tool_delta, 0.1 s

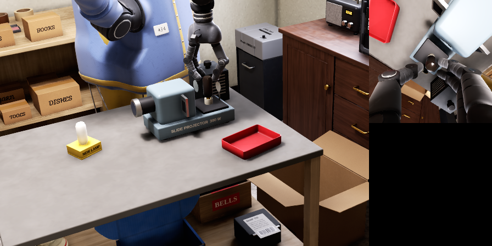R 22 663 1734, 0 100 0, -87 0 49, 33, tips 0 -29 177, 15 27 178, -15 27 178. Camera 824, -3 43 90, 100 8 0

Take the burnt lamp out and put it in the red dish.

R501500501500500548499t500500500i500499500m500500500
